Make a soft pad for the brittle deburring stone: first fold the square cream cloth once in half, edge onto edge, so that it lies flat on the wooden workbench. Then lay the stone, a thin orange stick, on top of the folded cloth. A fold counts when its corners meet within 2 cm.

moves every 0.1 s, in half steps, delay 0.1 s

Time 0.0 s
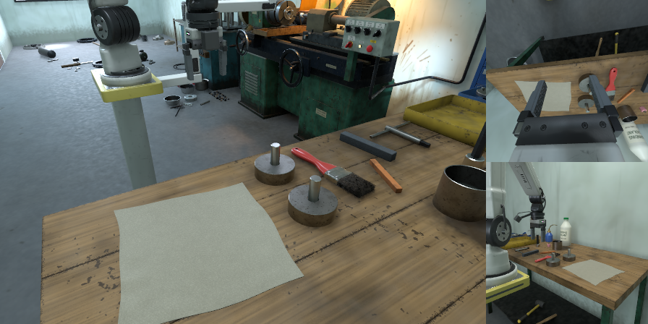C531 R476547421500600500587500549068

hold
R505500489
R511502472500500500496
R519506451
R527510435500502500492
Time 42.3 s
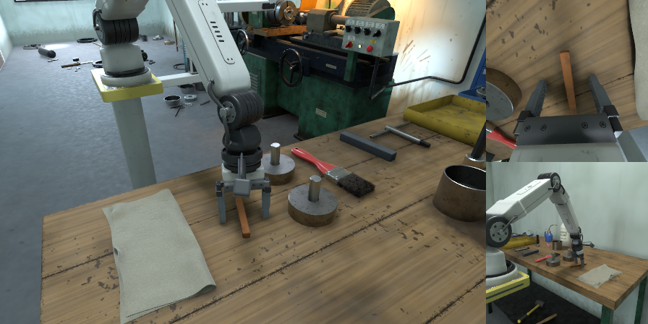C531 R497594355502598482401500487068

R500500500500502500460
R500500500500502500460
R500500500500500500460
R500500500500500500463
hold
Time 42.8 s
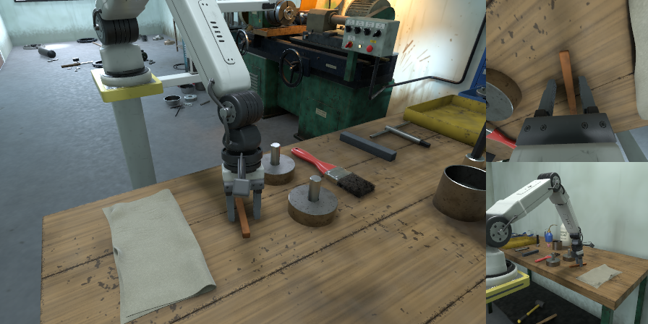C531 R497594355502598482401500487027

hold
hold
hold
R497484497500500500497
R487466495500500500497
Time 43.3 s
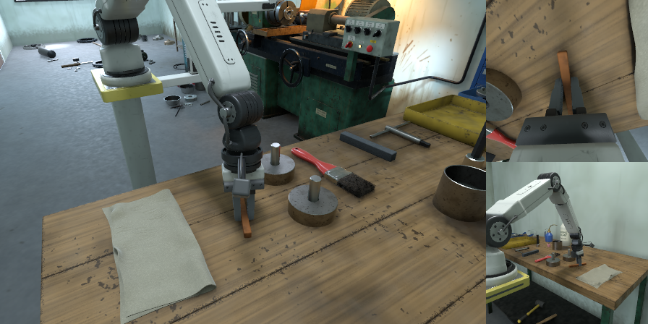C531 R496593355502598482401500487013

R466452487500500500497
R446450478500500500497
R428458469500502500497
R414470465500504500497
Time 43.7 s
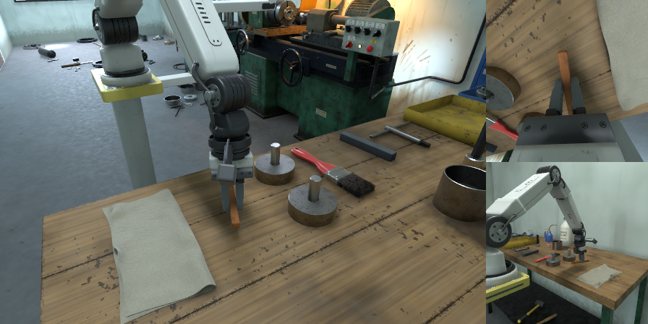C531 R488584352502598482401500488013

R408484464500504500497
R409498462500504500497
R416508464500504500497
R427518471499502502497
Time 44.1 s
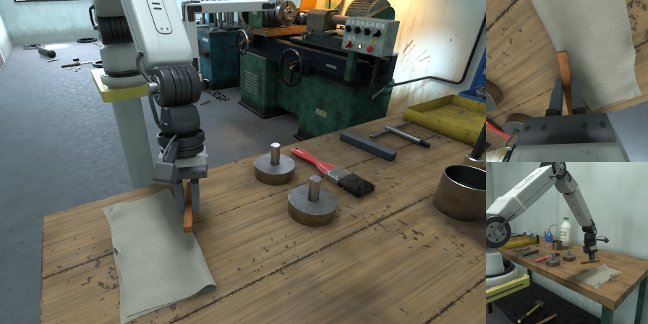C531 R469582344502598482400500491013

R445520480499500502497
R464520487500500500497
R483512494500500500497
R496504499500500500497
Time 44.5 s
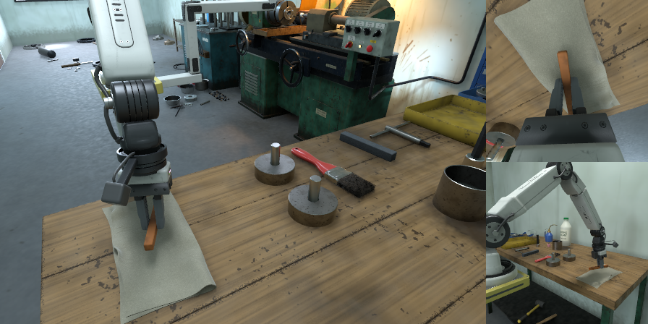C531 R459586340501598482400500491013

R500500500500500500497
R500500500500500500497
R500500500500500500497
R500506500500500500497
R500516500500500500497
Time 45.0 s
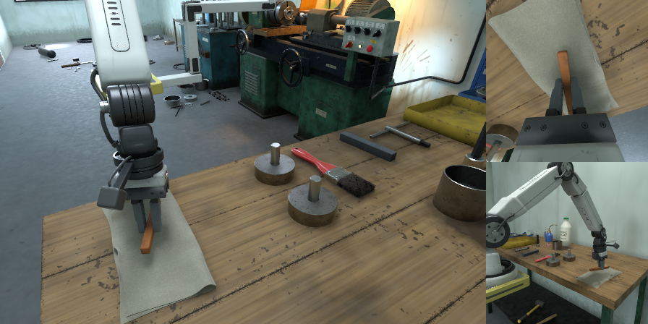C531 R459587340502598482400500491013

R500526500500500500497
R501528498500500500497
R500526500500500500497
R500518500500500500497
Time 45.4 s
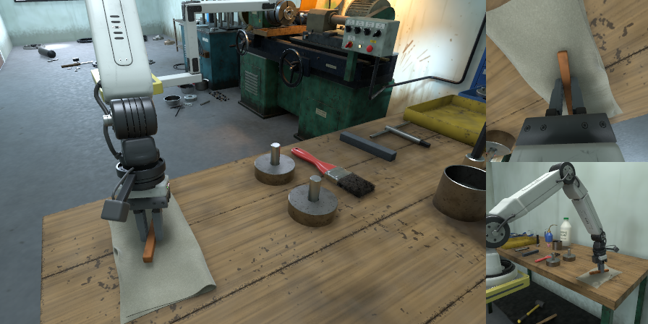C531 R459592340502598482400500491013

R500512500500500500497
R501504498500500500497
R500500500500500500497
R500500500500500500497
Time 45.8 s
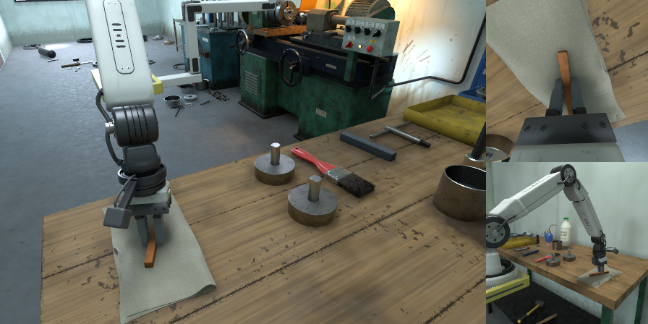C531 R459593340502598482400500491013

R500500500500500500497
R500500500500500500520
hold
hold
hold
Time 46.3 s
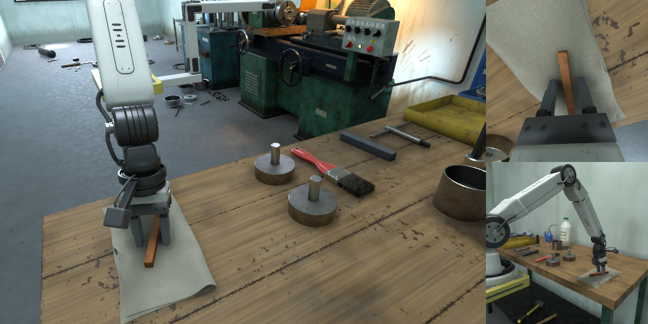C531 R459593340501598482400500491033

R500498500
R500484500
R499466502500500500509
R501446504
R500432506500500500523
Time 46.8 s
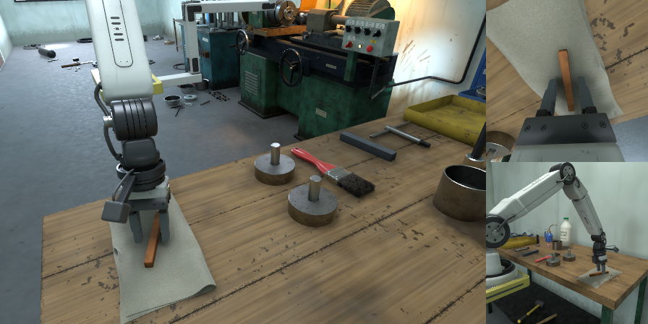C531 R459587340502598482400500491042

R500424508
R499424510500500500506
R500436508
R500452508
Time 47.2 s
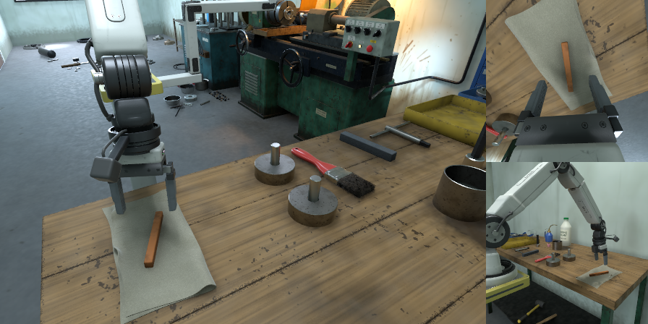C531 R459573342502598482400500491068

R499474504
hold
hold
hold
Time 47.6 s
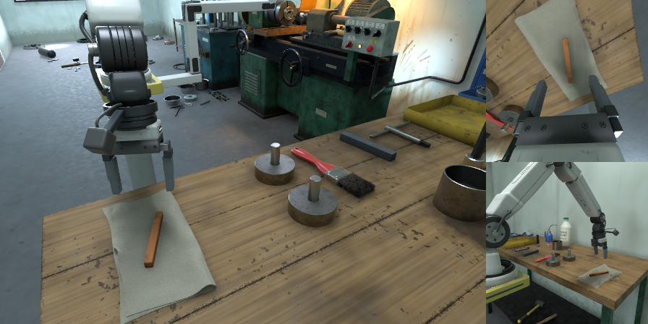C531 R459568342502598482400500491068

hold
hold
hold
hold
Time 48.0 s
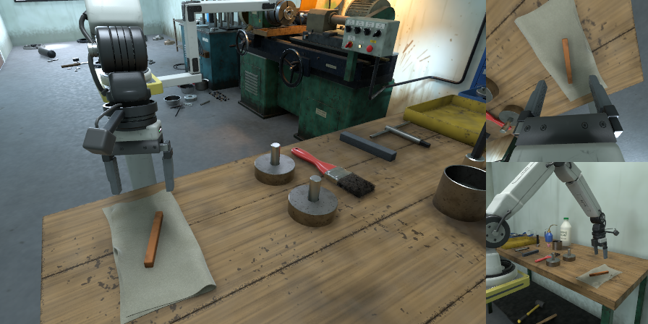C531 R459568342502598482400500491068

hold
hold
hold
hold
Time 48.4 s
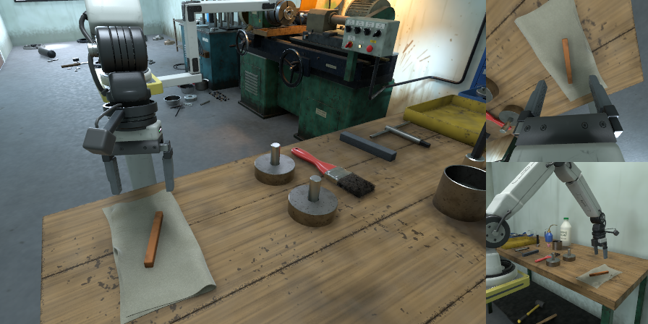C531 R459568342502598482400500491068

done
